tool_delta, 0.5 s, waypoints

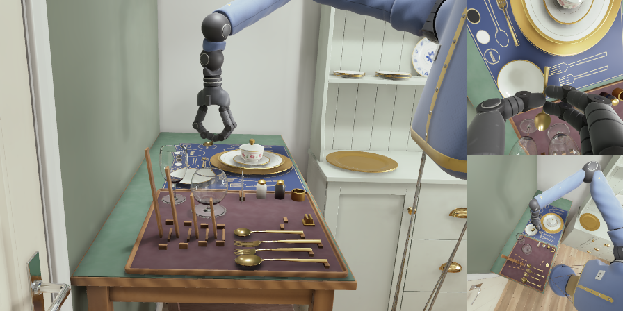R -51 360 1393, 6 100 -2, 94 -6 -34, 0, tips 0 -11 159, 15 9 160, -15 7 160. Base. Camera 510, 1 28 96, 100 -3 0

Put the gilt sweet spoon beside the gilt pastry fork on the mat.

R627384524500503457501t500510494i500491495m500491495 B500500500
